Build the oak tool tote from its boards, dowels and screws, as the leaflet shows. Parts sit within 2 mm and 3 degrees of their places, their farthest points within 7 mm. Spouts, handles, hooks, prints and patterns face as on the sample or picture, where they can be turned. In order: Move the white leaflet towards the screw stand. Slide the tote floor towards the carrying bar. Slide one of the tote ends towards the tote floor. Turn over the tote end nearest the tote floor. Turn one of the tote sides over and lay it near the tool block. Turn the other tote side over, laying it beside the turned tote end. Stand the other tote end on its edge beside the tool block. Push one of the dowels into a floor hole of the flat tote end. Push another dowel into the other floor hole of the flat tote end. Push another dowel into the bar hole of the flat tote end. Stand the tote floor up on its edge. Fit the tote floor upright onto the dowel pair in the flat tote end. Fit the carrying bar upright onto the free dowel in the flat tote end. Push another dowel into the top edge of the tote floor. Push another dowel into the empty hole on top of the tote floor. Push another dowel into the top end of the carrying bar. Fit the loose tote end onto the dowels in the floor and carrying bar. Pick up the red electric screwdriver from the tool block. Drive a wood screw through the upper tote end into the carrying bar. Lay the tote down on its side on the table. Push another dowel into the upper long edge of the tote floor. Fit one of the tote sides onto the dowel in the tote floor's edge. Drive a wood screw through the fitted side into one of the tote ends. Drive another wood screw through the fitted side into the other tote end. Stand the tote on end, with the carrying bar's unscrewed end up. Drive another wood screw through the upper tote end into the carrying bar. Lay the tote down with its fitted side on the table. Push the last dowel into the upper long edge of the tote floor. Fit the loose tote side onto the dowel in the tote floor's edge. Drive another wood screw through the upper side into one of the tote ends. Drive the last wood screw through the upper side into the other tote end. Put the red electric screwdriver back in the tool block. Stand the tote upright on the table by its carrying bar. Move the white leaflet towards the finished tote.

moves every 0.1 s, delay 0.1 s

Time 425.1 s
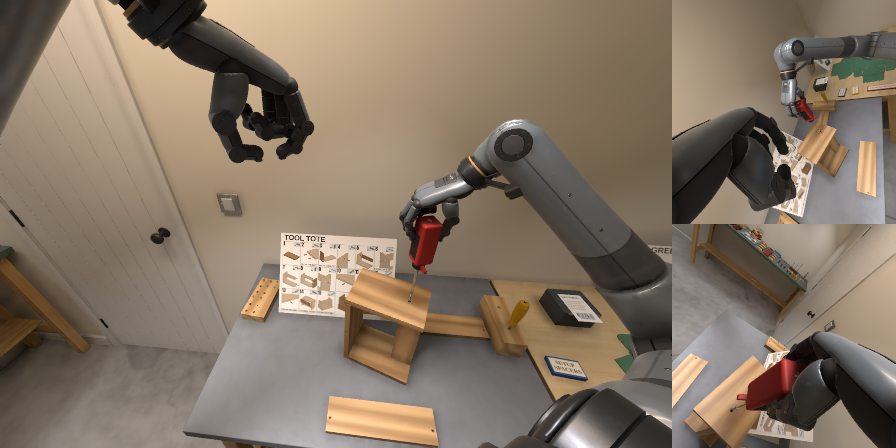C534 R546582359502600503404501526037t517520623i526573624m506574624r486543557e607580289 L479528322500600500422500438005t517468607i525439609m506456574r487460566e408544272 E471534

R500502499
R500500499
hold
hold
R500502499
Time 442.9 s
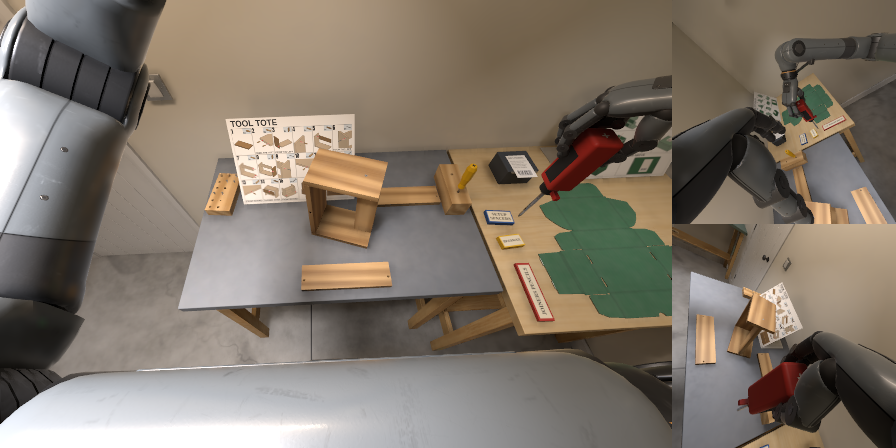C558 R599574327503600502424501565036t510520622i526572624m506573624r486543557e623573238 L523520325500600501402500479096t517513622i529393623m506393624r482394621e437535311 E498558

L510507508502499494500e494503500
L513509512502499492500e489505499
L517512515503499490500e488505499
L519515518504499488500e486509499
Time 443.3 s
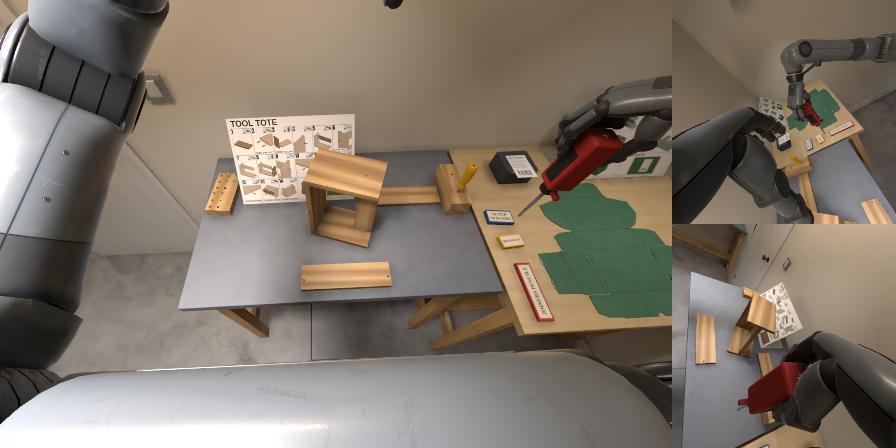C558 R599574327503600502424501565036t510520622i526572624m506573624r486543557e623573238 L528522328507600503403508479096t517513622i529393623m506393624r482394621e435536311 E498558

L520518520505500486500e486511499
L520520522505500485500e484511498
L519522523506500484500e482511497
L516524523507500483500e482512497
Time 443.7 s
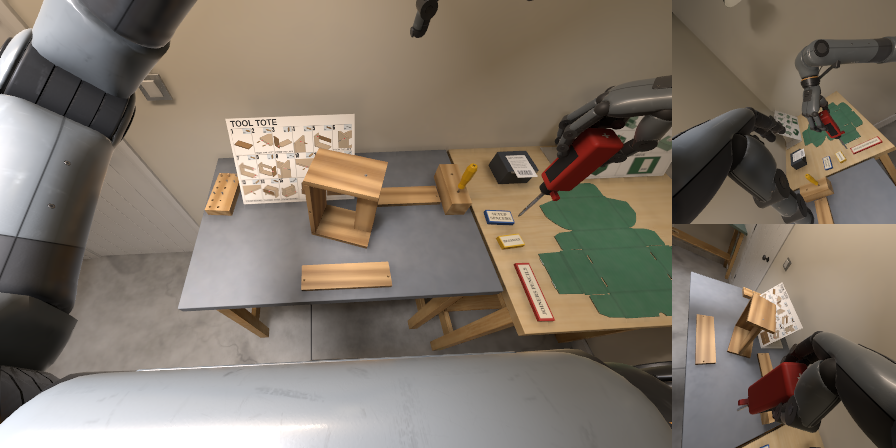C558 R599574327503600502424501565036t510520622i526572624m506573624r486543557e623573238 L537530337526596508406527479096t517513622i529394623m506393624r482393621e430540310 E498558

L513526521508501483500e481514496
L509527518508502483500e479513495
L505527515508502483500e480512495
L501526512507502484500e482511494
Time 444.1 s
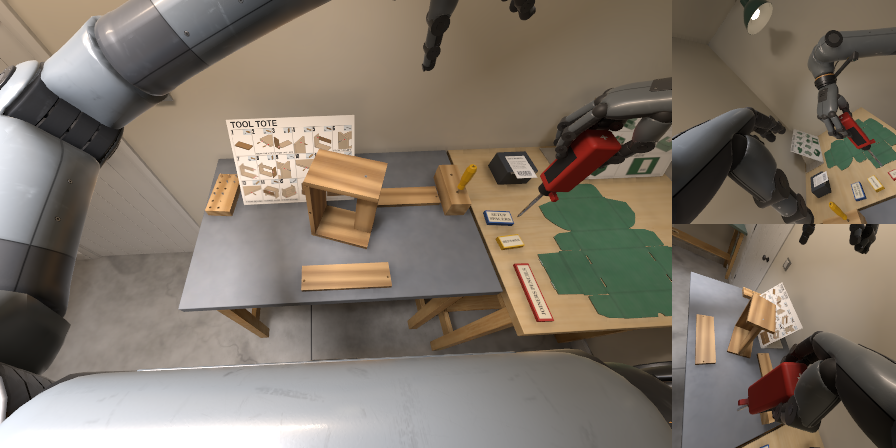C558 R599574327503600502424501565036t510520622i526572624m506573624r486543557e623573238 L544541346549586517415551485096t517513622i529394623m506393624r482393621e422546309 E498558

L498526508506502485500e482510493
L496524505506502485500e482509492
L493521502506502486500e485509493
L492519499505502488500
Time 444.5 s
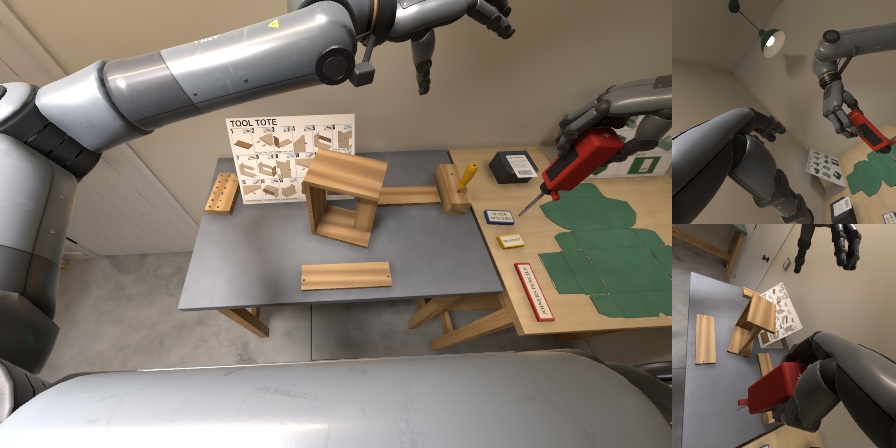C558 R599574327503600502424501565036t510520622i526572624m506573624r486543557e623573238 L545551350567570522429570493096t517513622i529394623m506393624r482393621e414550306 E498558

L491517497503502490500
L492513497503502492500
L493510498502502494500
L496506498501501496500
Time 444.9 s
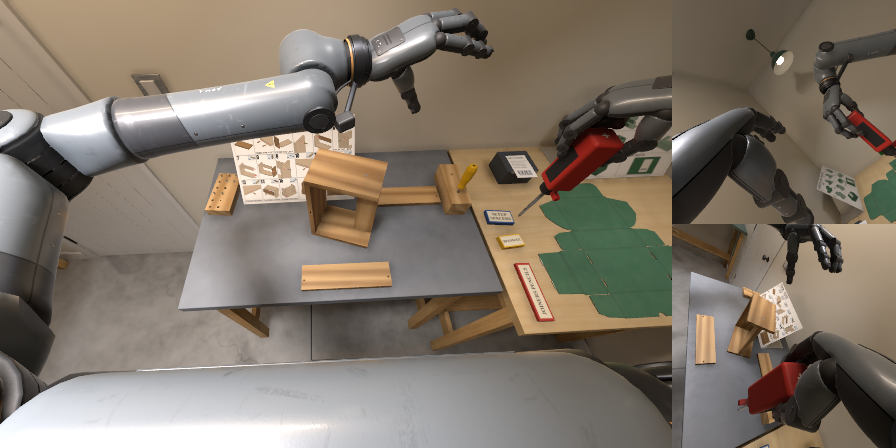C558 R599574327503600502424501565036t510520622i526572624m506573624r486543557e623573238 L542558350578558524441580499096t517513622i529394623m506393624r482393621e409554303 E498558

L498502498
L500501498500500499500
hold
hold
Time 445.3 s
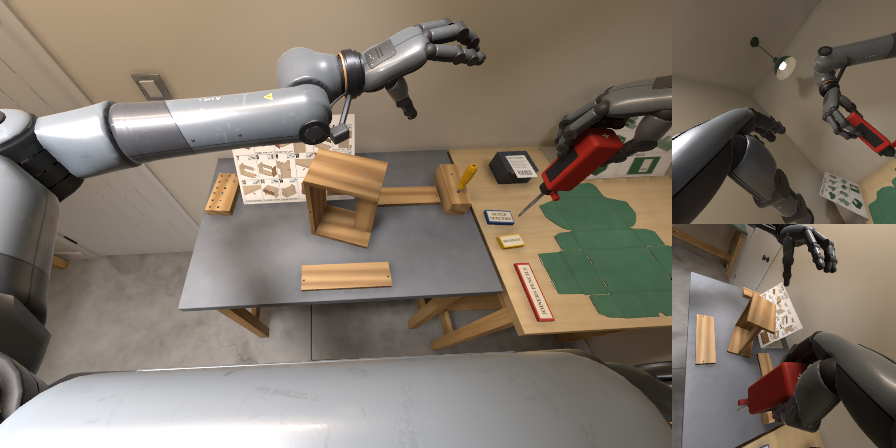C558 R599574327503600502424501565036t510520622i526572624m506573624r486543557e623573238 L541559349580554524444583500096t517513622i529394623m506393624r482393621e408553302 E498558

L488490499503500498500t500498501i499507502m500503500r500502500
L476480499506500496500t500493502i499513502m500508500r501508500
L466472498508501494500t500489502i499515501m500512500r501512500
L460469497510501492500t500487501i499511500m500512500r501511500
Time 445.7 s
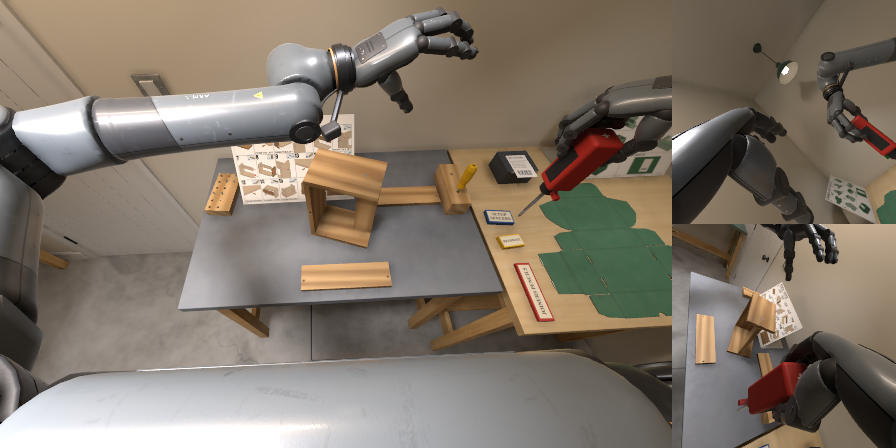C558 R599574327503600502424501565036t510520622i526572624m506573624r486543557e622573238 L536555349582551526447584504095t517511623i528401625m506397624r482397621e403549300 E498558

L458467497511501492500i499509499m500512500r501511500
L458469498510500492500i499511500m500512500r501511500
L458474497510499491500i499511500m500512500r501511500
L459485495510496490500t500497498i500505500m500510500r501511500e476503474
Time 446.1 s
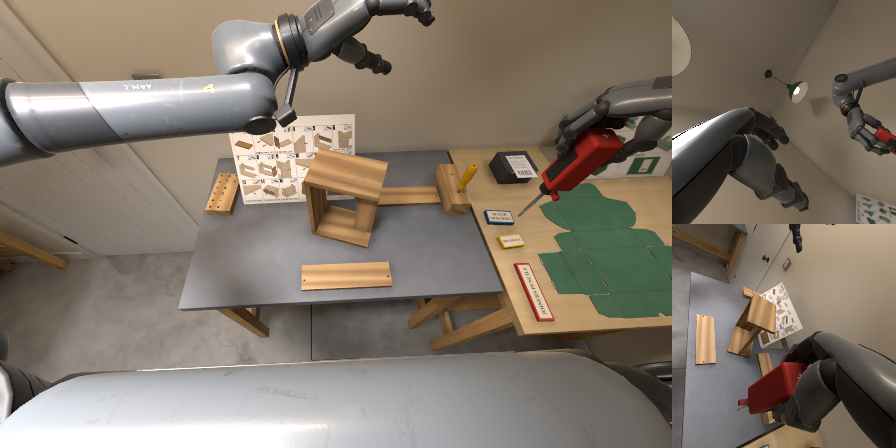C558 R599574327503600502424501565036t510520622i526572624m506573624r486543557e623573238 L520541349587537532457588517066t517496625i527416625m506413624r484412621e393541292 E498558

L468510492507492490500t500492499i500503500m500505500r500505500e480517477
L478535490503488491500t500489500m500503500r500504500e483531480
L487549490500486492500t500496500i500504500m500502500e489538484
L492552489499485492500t501484499i499510499m500506499r500501500e492535486
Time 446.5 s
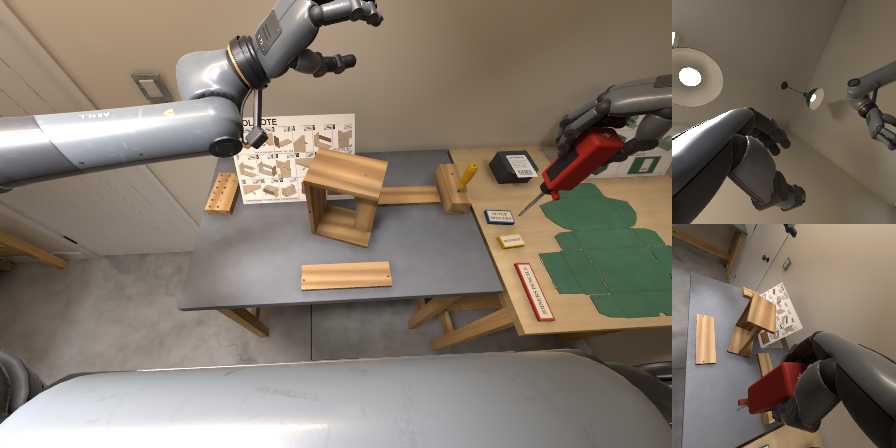C558 R599573327503600502424501565036t510520622i526572624m506573624r486543557e623573238 L506543346587521545467592522051t517490624i526422625m506422624r485422621e384547281 E498558

L495554489499485493500t500497500i500499500m500501500e497534490
L495554490499486494500t500492499i500501499m500501499e500535491
L495554490499486494500t499503500i500495500m500497500e503536492
L494554488499486493500
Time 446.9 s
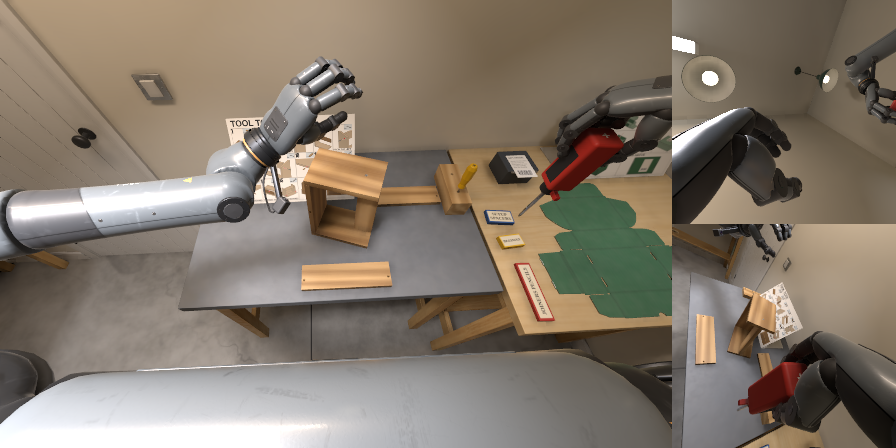C558 R599574327503600502424501565036t510520622i526572624m506573624r486543557e623573238 L502565343577512562474596514039t517481623i526426624m506425624r485423621e382562276 E498558

L494553488499486493500
L495552489499486493500
L495552489499486494500e515539490
L495553489499486494500e518538489
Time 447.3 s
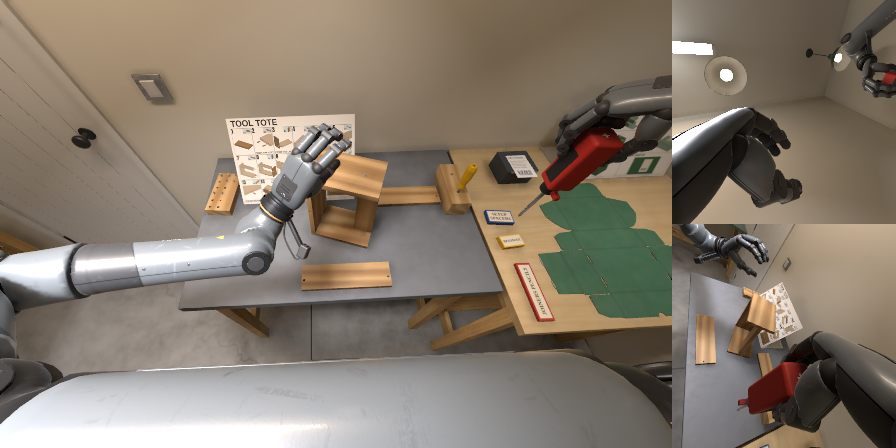C558 R599573327503600502424501565036t510520622i526572624m506573624r486543557e623573238 L500588339563506577482598507044t517483623i526423624m506423624r485423621e386580272 E498558

L496552489499486493500e521539487
L496552489499486493500e524539486
L495551490499486493500e527536485
L496549494499487493500e530533487
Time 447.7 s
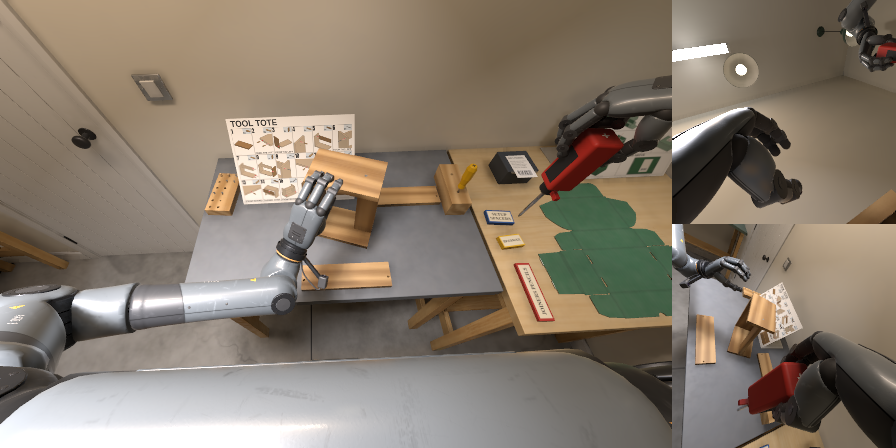C558 R599574327503600502424501565036t510520622i526572624m506573624r486543557e623573238 L497610335546501589492600503044t517483623i526423624m506423624r485423621e394597267 E498558

L501539509499489495500e532526497
L507527526499492497500
L508513532499496498500
L507504527
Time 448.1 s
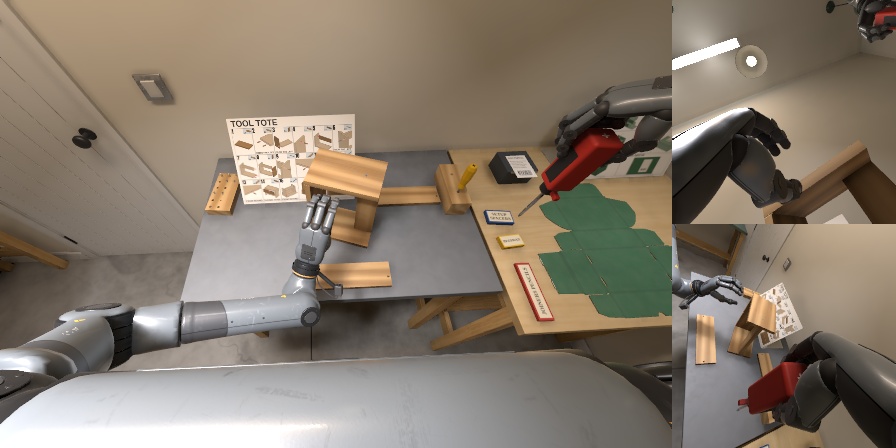C558 R599574327503600502424501565036t510520622i526572624m506573624r486543557e623573239 L497627339531499595499600501044t517483623i526423624m506423624r485423621e408608265 E498558

L504499515
hold
hold
hold
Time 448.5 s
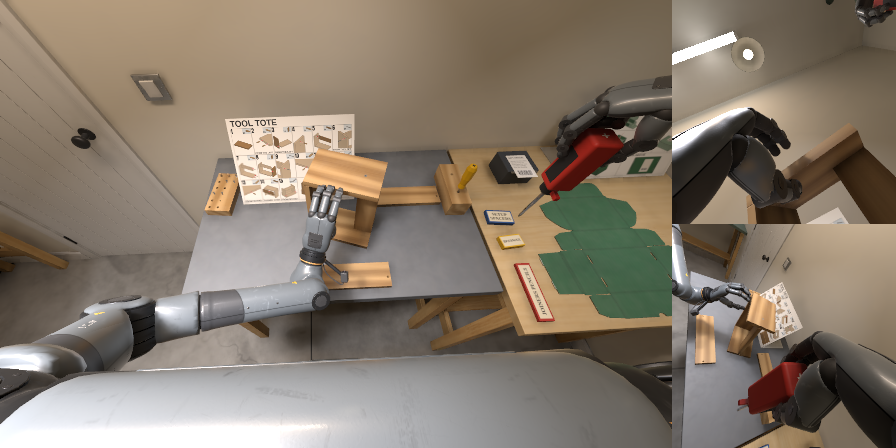C558 R599574327503600502424501565036t510520622i526572624m506573624r486543557e623573238 L499628346530500595500600500044t517483623i526423624m506423624r485423621e413609267 E498558

L500500500
hold
L500500506
L500501515500499499500
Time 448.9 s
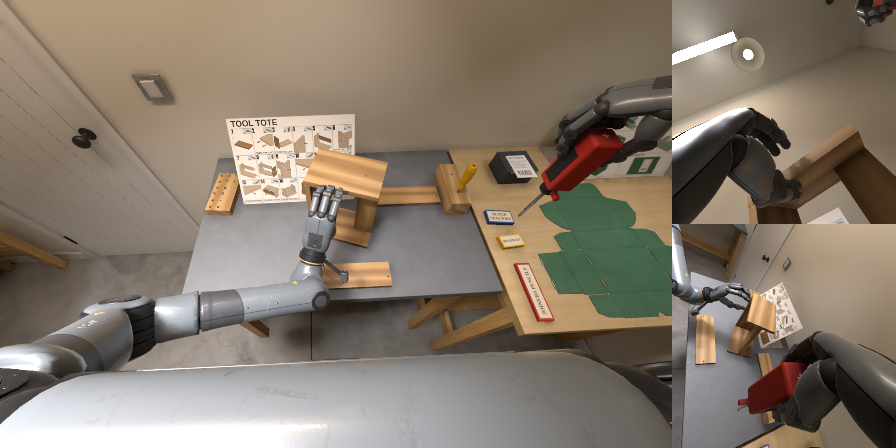C558 R599574327503600502424501565036t510520622i526572624m506573624r486543557e623573238 L499628347530500595500600500044t517483623i526423624m506423624r485423621e413609268 E498558

L501501521
L502501521e511498512
L503501519e509497512
L504500516
